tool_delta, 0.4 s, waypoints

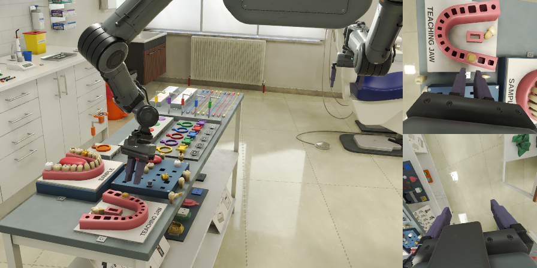R 576 385 1543, 0 100 0, 97 0 -24, 94. L -203 614 1151, -19 94 -28, -91 -7 40, 22. Base. Camera 690, 1 37 93, 100 -3 0

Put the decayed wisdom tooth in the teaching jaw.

R500500500 L406497466504488473515 B500500500
